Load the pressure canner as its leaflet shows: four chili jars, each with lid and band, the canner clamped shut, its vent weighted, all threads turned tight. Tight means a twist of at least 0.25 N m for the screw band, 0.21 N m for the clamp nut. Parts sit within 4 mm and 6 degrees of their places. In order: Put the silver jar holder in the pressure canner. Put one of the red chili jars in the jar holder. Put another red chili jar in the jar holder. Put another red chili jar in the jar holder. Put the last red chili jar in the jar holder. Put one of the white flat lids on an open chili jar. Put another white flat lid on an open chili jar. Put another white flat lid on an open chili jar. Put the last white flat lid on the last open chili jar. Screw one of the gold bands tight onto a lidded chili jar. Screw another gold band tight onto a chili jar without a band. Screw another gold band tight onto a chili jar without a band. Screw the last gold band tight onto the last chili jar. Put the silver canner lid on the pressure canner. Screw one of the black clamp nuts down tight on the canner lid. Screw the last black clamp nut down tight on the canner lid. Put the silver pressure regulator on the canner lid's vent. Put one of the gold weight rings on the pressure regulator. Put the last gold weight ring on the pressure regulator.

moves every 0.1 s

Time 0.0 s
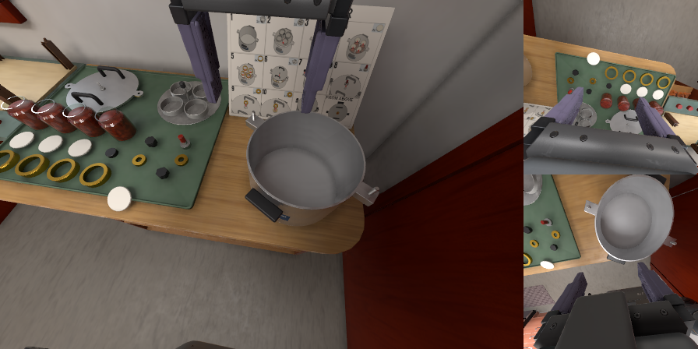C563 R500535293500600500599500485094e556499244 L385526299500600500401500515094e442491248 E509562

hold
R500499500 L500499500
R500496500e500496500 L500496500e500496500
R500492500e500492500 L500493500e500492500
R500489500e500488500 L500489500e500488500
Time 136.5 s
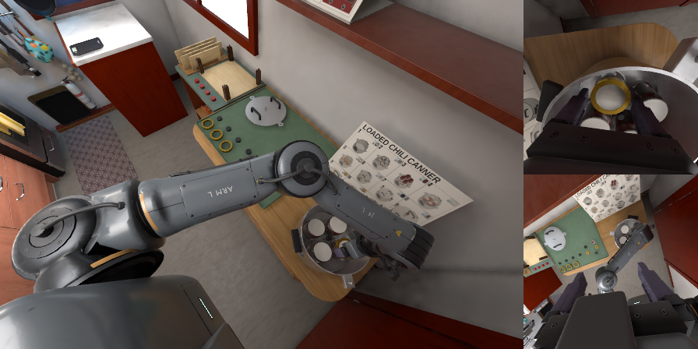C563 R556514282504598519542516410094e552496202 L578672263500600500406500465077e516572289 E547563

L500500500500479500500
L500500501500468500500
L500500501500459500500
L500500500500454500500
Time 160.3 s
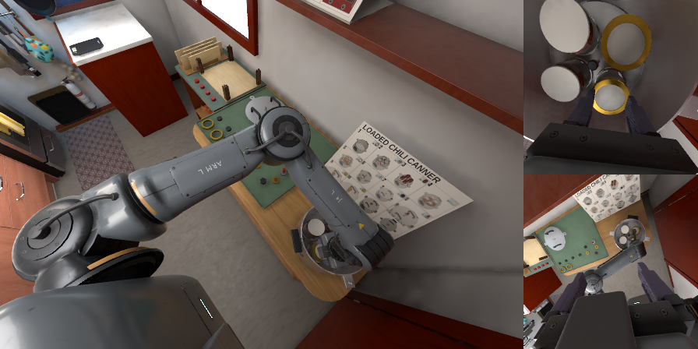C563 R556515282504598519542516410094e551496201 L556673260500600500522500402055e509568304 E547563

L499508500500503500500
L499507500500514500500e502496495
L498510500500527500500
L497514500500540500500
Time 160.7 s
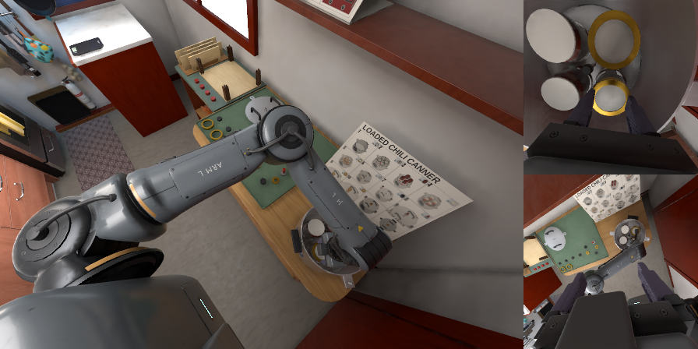C563 R556515282505598519542516410094e551496201 L556674260500600500493500400055e510566302 E547563

L496517500500549500500
L496517500500553500500
L494517499500555500500e503502495
L493517499500556500500e501512499
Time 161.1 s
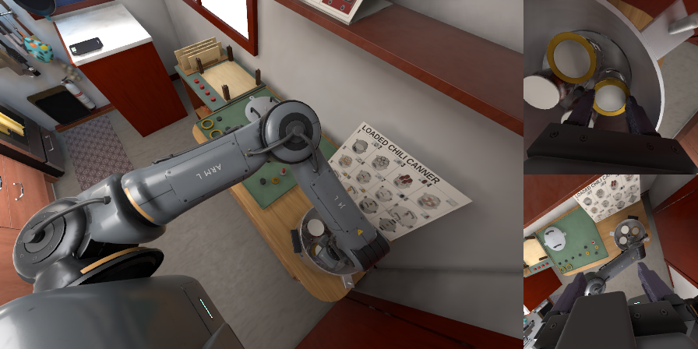C563 R556515282505598519542516410094e551496201 L557674260501600500424500435055e511560300 E547563

L494517500500555501500e502510498
L495517500500555501500e503508496
L495517500500554500500e501512500
L494518499500551500500e502508498
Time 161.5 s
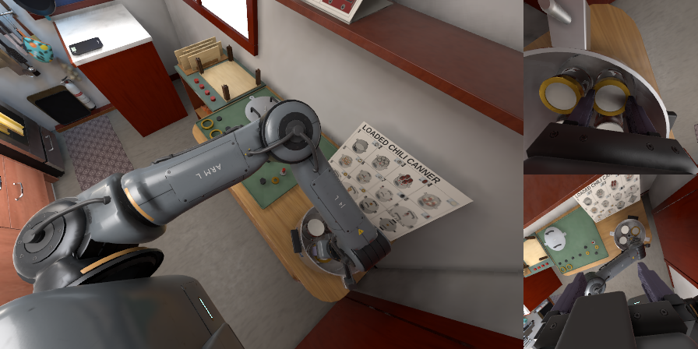C563 R556514282505598519542516410094e551496201 L557673260500600500400500509055e511560300 E547563

L494518500500543501500e504501493
L494518500500532501500e504501493
L494518499500521500500
hold
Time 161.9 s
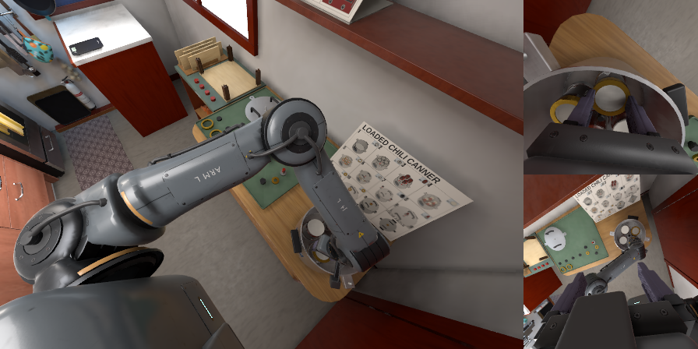C563 R556514282505598519542516410094e551496201 L557673260500600500412500547055e511557297 E547563

hold
L495509499500501501522
L496499499500500501500
L497481499
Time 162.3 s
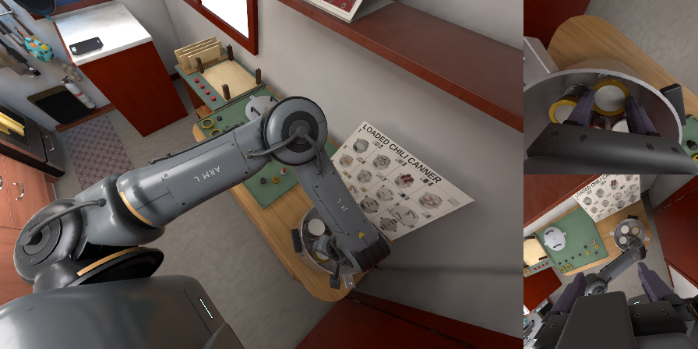C563 R556514282504598519542516410094e552496201 L556672260499600500411499547062e512556297 E547563

L501462500500499500500
L503455501500500500500
L501458500
L501467500500502500500
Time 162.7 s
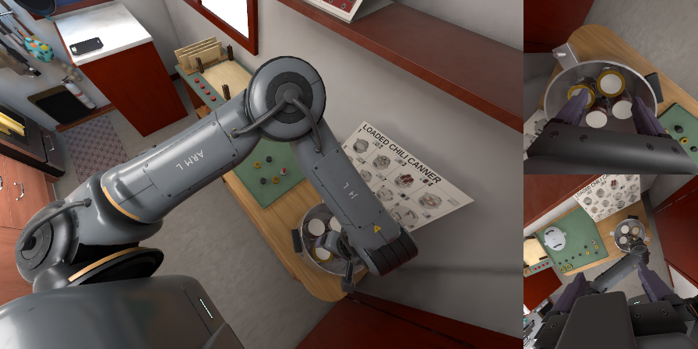C563 R556514282504598519542516410094e552496201 L557653260500600500412500547077e508544299 E547563

L500479500500503500500
L500490500
hold
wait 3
L500501499
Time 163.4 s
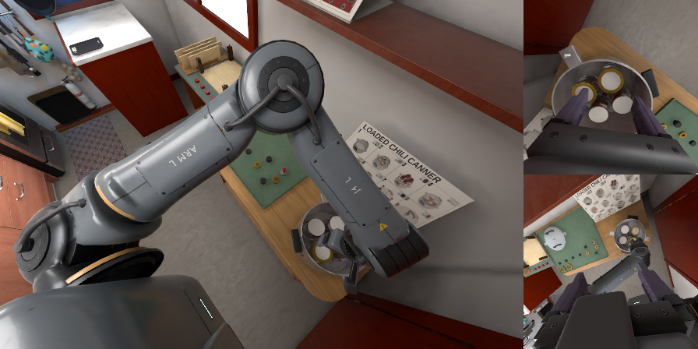C563 R556514282504598519542516410094e552496201 L557649260500600500413500549077e506540299 E547563

L500502499
hold
hold
hold
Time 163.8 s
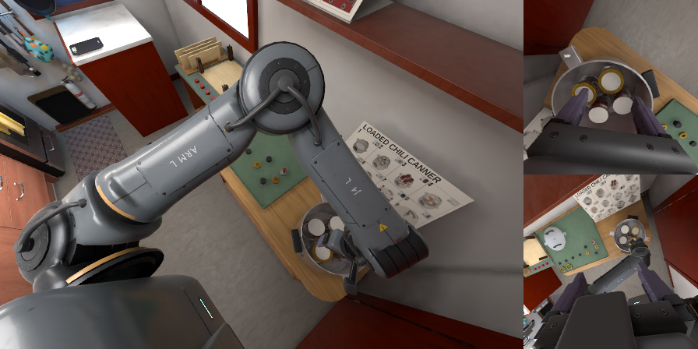C563 R556514282504598519542516410094e552496201 L557650260500600500413500549077e506540299 E547563

B502504499
B509514495
B518526490
B525535486
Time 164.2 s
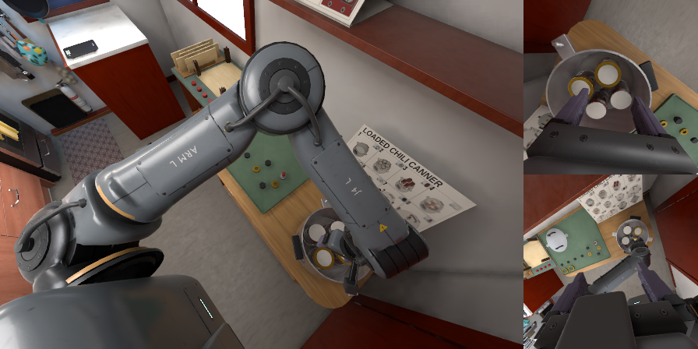C563 R556514282504598519542516410094e552496199 L557650260500600500413500549077e506540297 E547563

B526538486
B522532488
B513520493
L501500498
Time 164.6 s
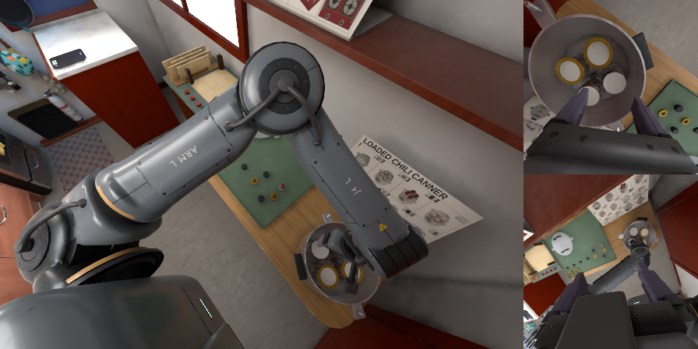C563 R556514282504598519542516410094e552496201 L557650260500600500413500549077e506541299 E547563

hold
hold
hold
hold
hold
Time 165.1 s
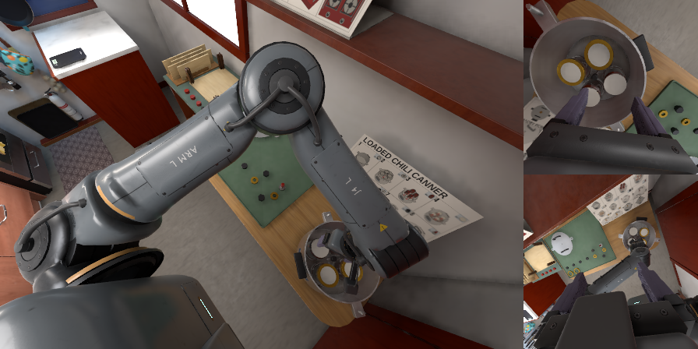C563 R556514282504598519542516410094e552496201 L557650260500600500413500549077e506540299 E547563

L493502507500495500509
L485504515500489500500
L476506525500482500500
L469507532500476500500
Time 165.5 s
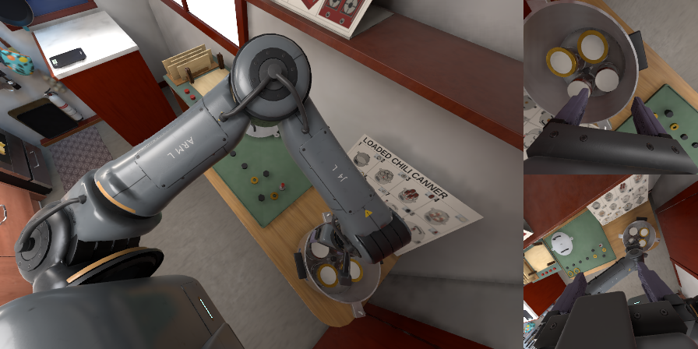C563 R556514282504598519542516410094e552496201 L551651266500600500406500534077e502541306 E547563

L463509538500472500500
L460511541500470500500
L458511542500470500500
L458511543500469500500
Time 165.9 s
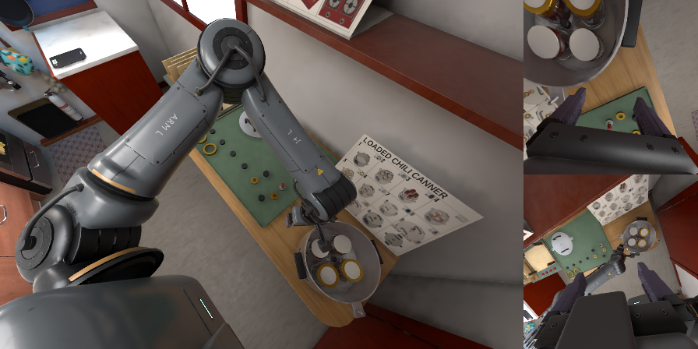C563 R556514282504598519542516410094e552496201 L533655284500600500401500490086e486545324 E547563

L459511542500469500500e455506530
L459512542500470501500
L459512542500469501500e448519527
L459512542500469500500e440529526
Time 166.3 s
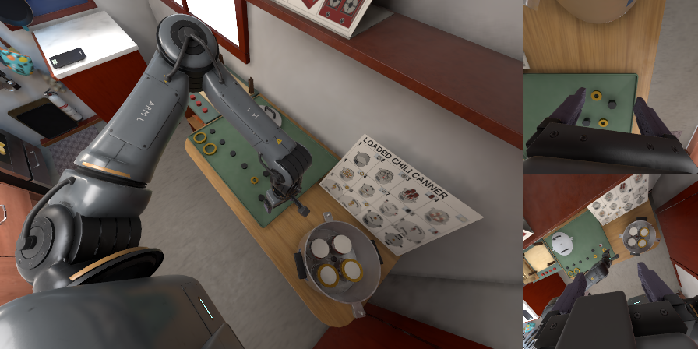C563 R556514282504598519542516410094e552496201 L515660303500600500417500445086e464550337 E547563

L458513542500469500500e437528520
L458513542500470500500e439521512
L459512542501470500500e439523506
L459512542501469501500
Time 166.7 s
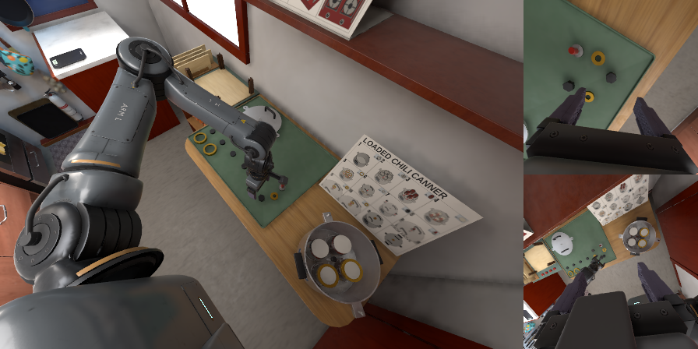C563 R556514282504598519542516410094e551496201 L496666321501600500451500413086e435561343 E547563

L458512542500469501500
L459511543500469500500
L459512542500470500500e453514491
L459513541501470500500
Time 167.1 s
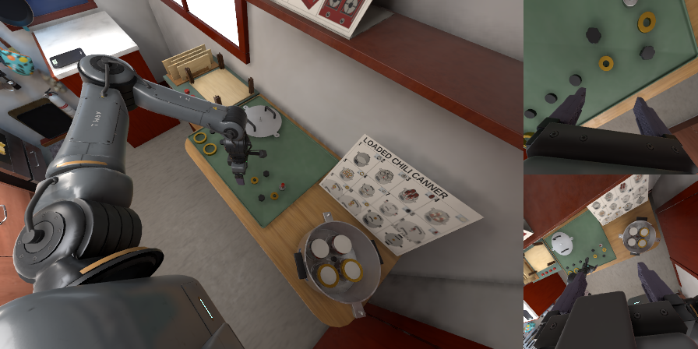C563 R556514282504598519542516410094e552496201 L478671340500600499497499400086e413567340 E547563

L459513542501469500500
L460512542500469500500
L459511542500469500500
L459512542501470500500
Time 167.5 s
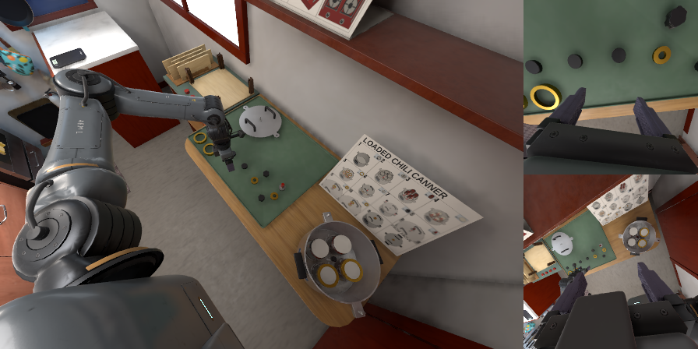C563 R556514282504598519542516410094e552496201 L459677358500600500544500410086e400571335 E547563

L459512542501470500500
L460511542500469500500
L461511540500471500500
L464511537501473500500
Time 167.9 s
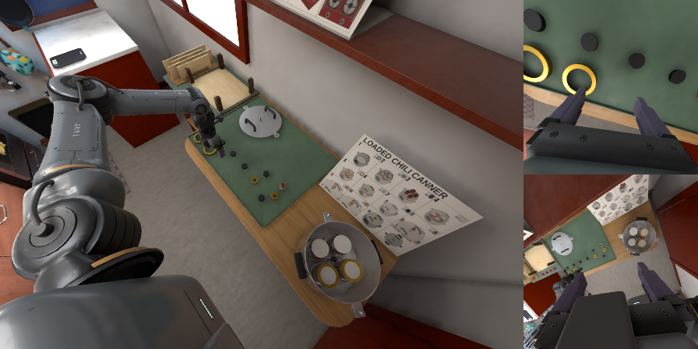C563 R556514282504598519542516410094e552496201 L443682375500600499576499435086e397573333 E547563

L471508529501479501500e506501504
L481505521500485500500
L489503513500491500500
L493503506501496501500
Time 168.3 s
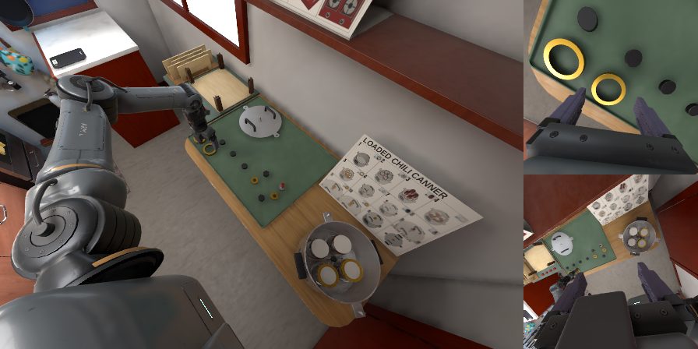C563 R556514282504598519542516410094e552496201 L431685387500600499592500461086e399573335 E547563

L498501502501498500500
hold
hold
hold
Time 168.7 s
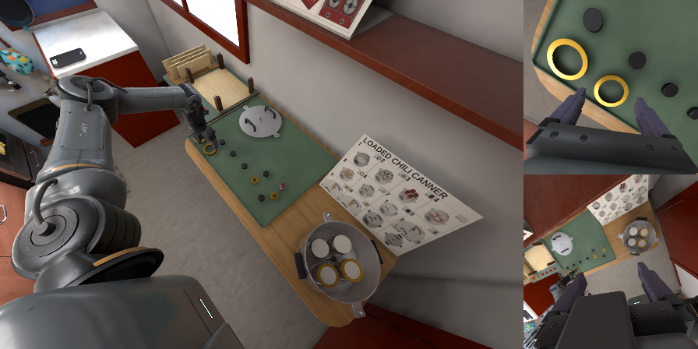C563 R556514282504598519542516410094e551496201 L431685387500600500593500463086e399574334 E547563

hold
hold
hold
L500499500
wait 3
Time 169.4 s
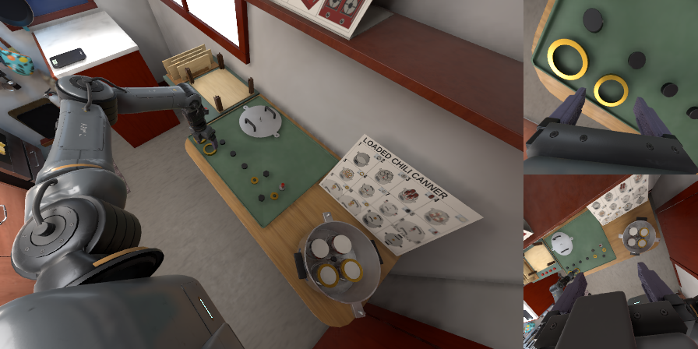C563 R556514282504598519542516410094e551496201 L431685387500600500593500463086e399573334 E547563

L501510499
L501519499
L500521499
L499517501500501500500
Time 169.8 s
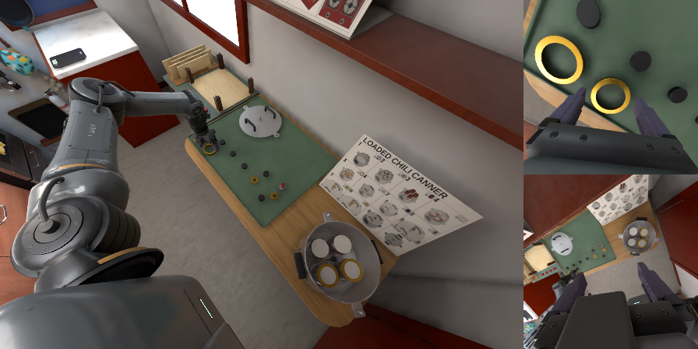C563 R556514282504598519542516410094e551496201 L431692387500600500593500463086e402576336 E547563

L500512500
L500507500
L500503500
L500501500
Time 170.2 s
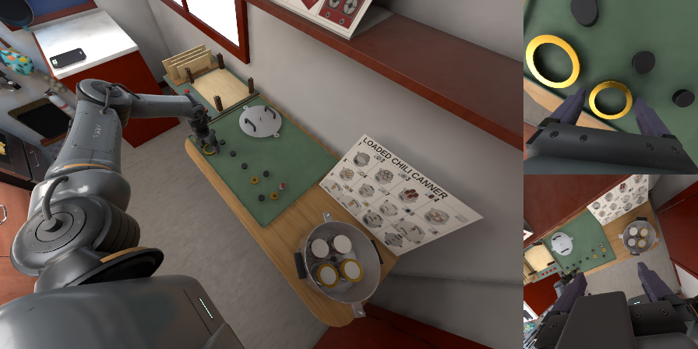C563 R556514282504598519542516410094e551496201 L431695387500600500592500462086e404577336 E547563

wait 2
L500500500500500500460
L500500500500500500460
L500500500500500500460
hold
L500500500500500500460
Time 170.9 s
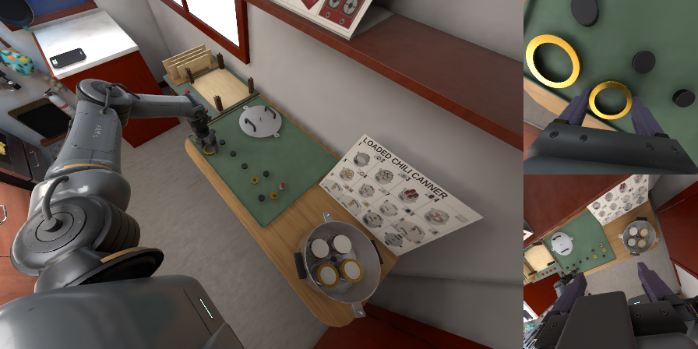C563 R556514282504598519542516410094e551496201 L431695387500600500592500462071e404577336 E547563

L500500500500500500490
L502496499500499500490
L505488496500497500490
L512481490500493500500
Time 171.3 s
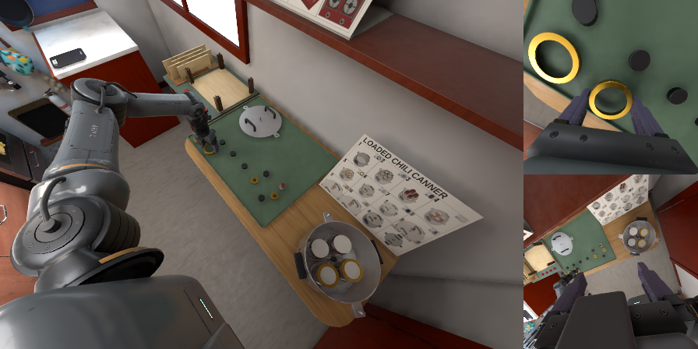C563 R556514282504598519542516410094e551496201 L432693386500600500593500464071e402576336 E547563

L523478481500488500500
L533478472500484500500
L540479467499480500500
L543482464499478500500
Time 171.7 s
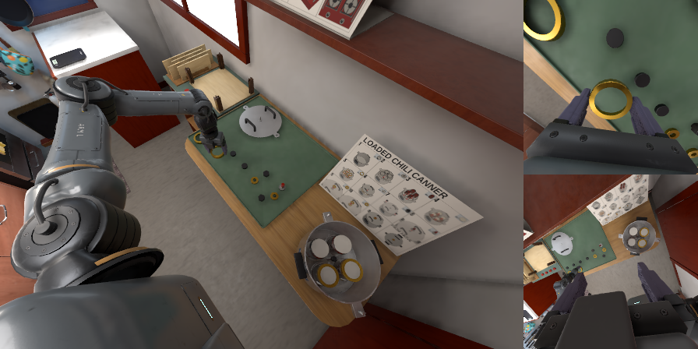C563 R556514282504598519542516410094e552496201 L448682373500600500600500492071e398573334 E547563

L544484464499478500500e509494505
L544485463499478500500
L545484463500477500500
L544486462499477500500
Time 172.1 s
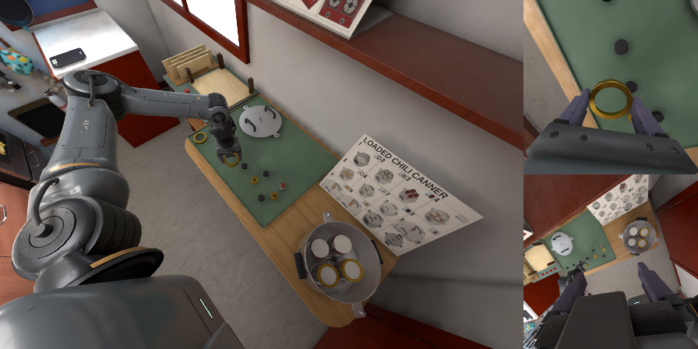C563 R556514282504598519542516410094e552496201 L468675357500600501597500526071e404572337 E547563

L544486463499477500500
L544485463500477500500e533496511
L544485463500478500500
L544485463499478500500
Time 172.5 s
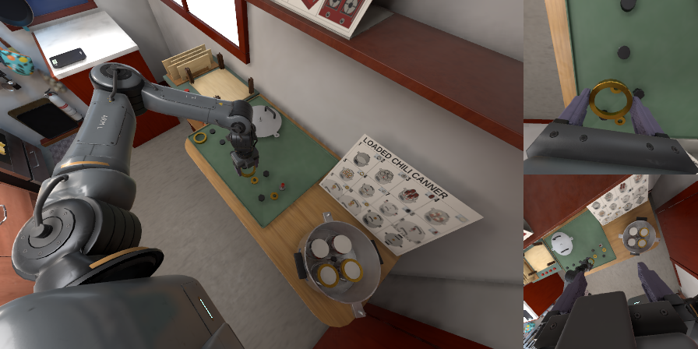C563 R556514282505598519542516410094e551496201 L487668340500600501582500557071e418571341 E547563

L544485463499477500500
Re500500501 L545485463499477500500e549491505
L545485463499477500500e554481501
L545484464500477500500e554480498
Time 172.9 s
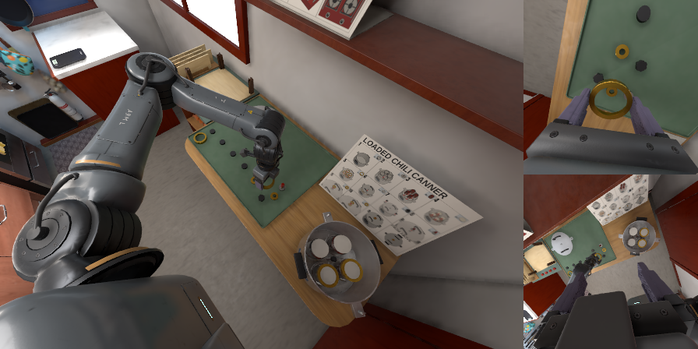C563 R556514282505598519542516410094e552496202 L505662326500600500561500579071e439567343 E547563

L544485463500477500500e556482492
L544485463500477500500e554484489
L544485463500477500500e555480483
L544485463499478500500e553482479
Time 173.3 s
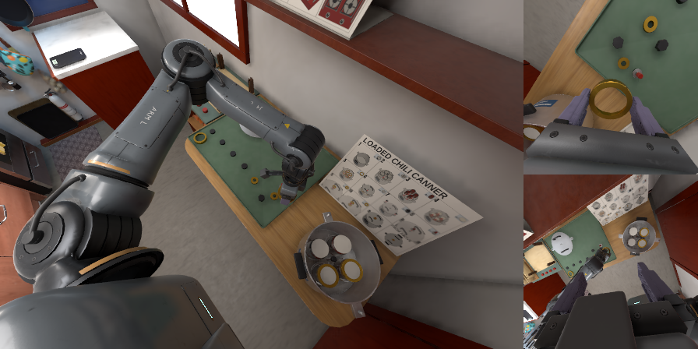C563 R556514282505598519542516410094e552496201 L527655307500600500526500596071e464558339 E547563

L544486463499477500500e550481475
L544486463500477500500e547486473
L545487463500478500500e545495471
L545490462500479499500e543491466
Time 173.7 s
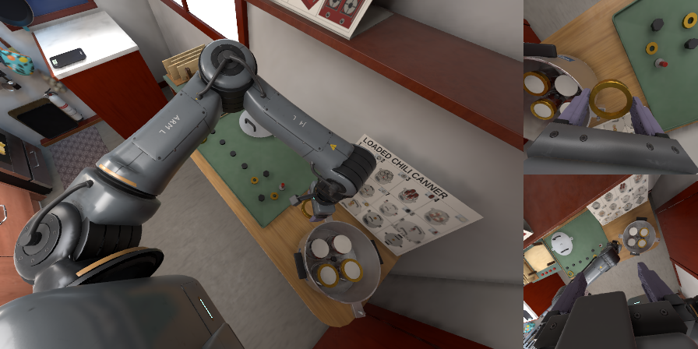C563 R556514282505598519542516410094e552496202 L544650293499600500496500600071e485553327 E547563

L545493462500479499500e542493462
L545500463500479500500
L544511464500479500500
L540522466500481499500
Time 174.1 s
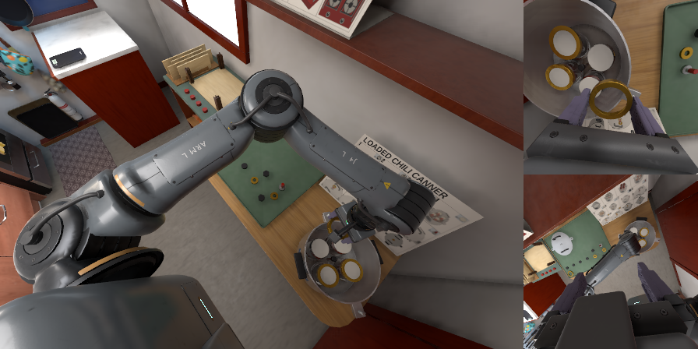C563 R556514282505598519542516410094e552496202 L567651275499600500461500592071e504555309 E547563

L533531472500484499500
L524533481500487499500
L514529489500491499500
L507521495500495499500
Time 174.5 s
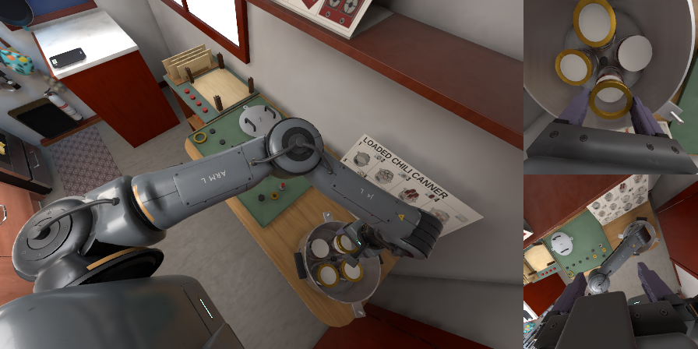C563 R556514282505598519542516410094e552496202 L576664267500600499445500584071e513567296 E547563

L503513499500497500500
L501506500500498500500
hold
hold
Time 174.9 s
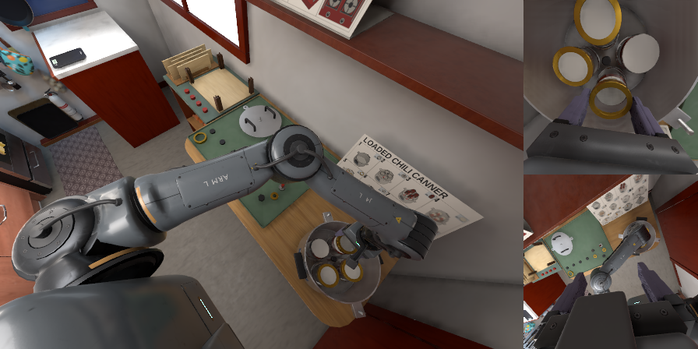C563 R556514282504598519542516410094e552496201 L576666267500600500443501582071e514570295 E547563

hold
L499509500
L499517500
L499517500
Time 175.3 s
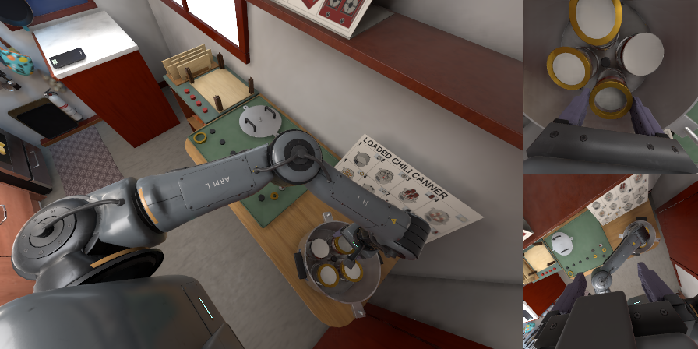C563 R556514282504598519542516410094e552496202 L576671266500600499443500582071e514572294 E547563

L500512501
L500509501
L500507499
hold
